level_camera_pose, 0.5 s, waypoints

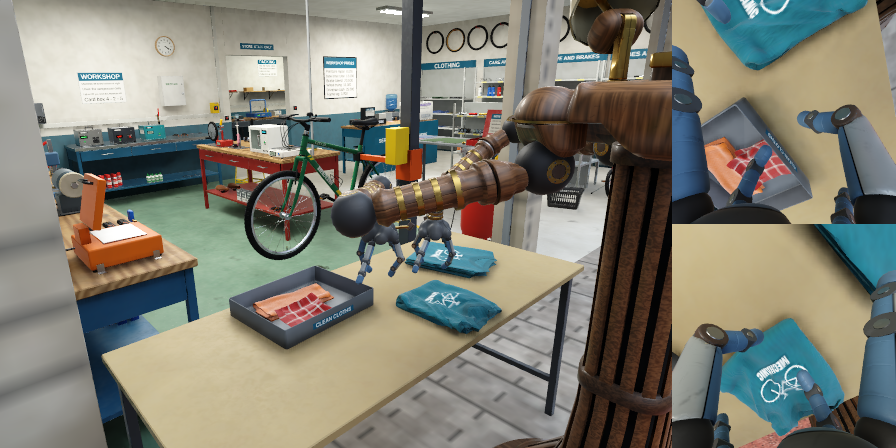R 365 669 1644, 1 100 0, 78 0 -63, 75, tips 0 -52 179, 144 0 159, 0 42 179, -146 0 158. L 134 600 1416, 1 100 -1, 85 -1 -53, 60, tips 0 40 179, 146 0 158, 0 -40 179, -144 0 160. Base. Camera 789, -1 29 96, 100 3 0
R591667661501600500578500437075t500500500i500500500m500500500r500500500 L534650604501600499585499447060t500500500i500500500m500500500r500500500 B500500500

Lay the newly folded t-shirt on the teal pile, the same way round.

R591668663502600498579497438056t500515498i501500499m500489497r501500501 L537654613502600497585497448060r497500497
